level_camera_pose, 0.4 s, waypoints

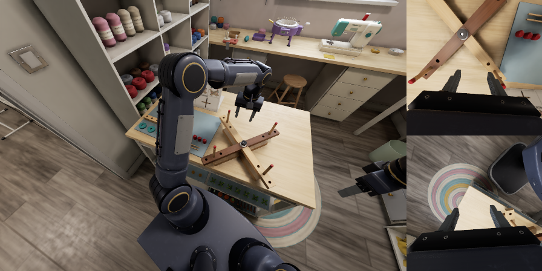R 470 441 113, 0 100 0, -98 0 -22, 70. L 200 485 471, 1 100 2, -92 0 39, 60. Base. Head 37 54. Camera 673, 0 81 59, 100 0 0
R618610278500600500402500478070 L550621368501600502408500539060 B500500500 E500500

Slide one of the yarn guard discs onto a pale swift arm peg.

L513628374494600493415499552060
